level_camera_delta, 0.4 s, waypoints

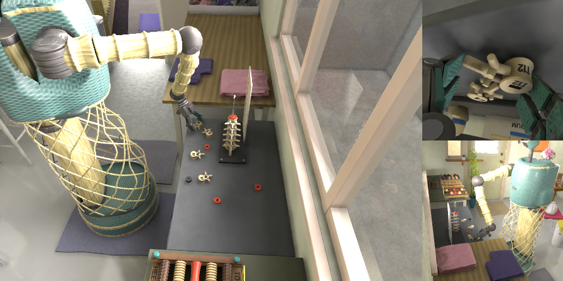R -78 1142 1225, 52 77 -37, 58 0 81, 79. Base. Camera 1171, 0 72 69, 100 0 0

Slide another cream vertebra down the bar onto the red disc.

R543355460499484500495 B500500500
